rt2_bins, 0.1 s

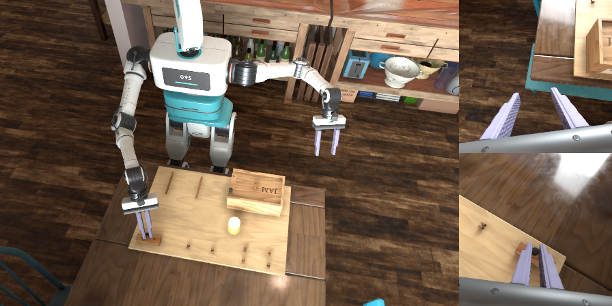R 715 -36 87, 46 19 -87, 39 -92 1, 14. L 230 637 172, 42 11 -90, 26 -97 0, 64. Base. Camera 1217 353 1325, -61 -9 -79, -17 98 2

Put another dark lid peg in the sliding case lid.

0 115 140 131 128 128 140 255 128 128 128 128 128 128 128 128 128 128
